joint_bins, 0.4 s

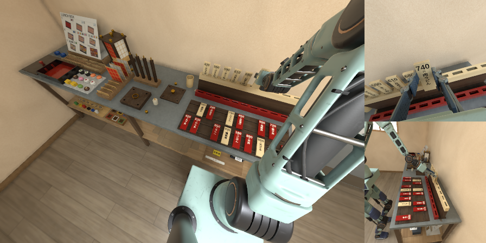R joints -4 25 -9 120 -9 -25 10, 680 -35 274, 86 -3 -51, -4 -100 0, 41. Torso joints 396. Base. Camera -17 161 718, 49 20 -85, 38 -92 0

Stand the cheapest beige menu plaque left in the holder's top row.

133 158 129 117 130 78 127 58 128 128 128 128
